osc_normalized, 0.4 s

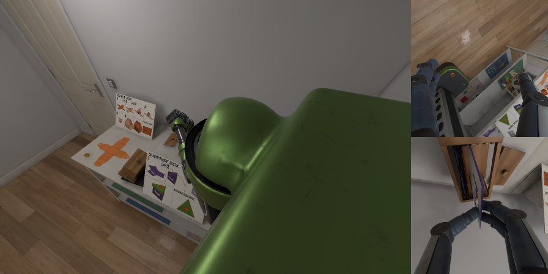R 505 -755 1073, 35 -44 -83, 89 42 16, 0, tips 0 -6 143, 12 6 145, -12 6 145. L 370 591 1026, 38 -33 -86, 70 -51 50, 126, tips 0 75 145, 12 -74 147, -12 -74 147. Base. Head -67 46. Camera 65 -74 1816, 28 -64 -72, -92 -40 0

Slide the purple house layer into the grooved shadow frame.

[-0.001, -0.002, -0.031, 0.000, 0.000, 0.000, 1.00, 0.000, 0.000, 0.000, 0.000, 0.000, 0.000, 0.000, 0.000, 0.000, 0.000, 0.000, 0.000, 0.000, 0.000, 0.000, -1.00, 0.000, 0.000, 0.000, 0.000, 0.000, 0.000, 0.000, 0.000, 0.000, 0.000, 0.000, 0.000, 0.000, 0.000]
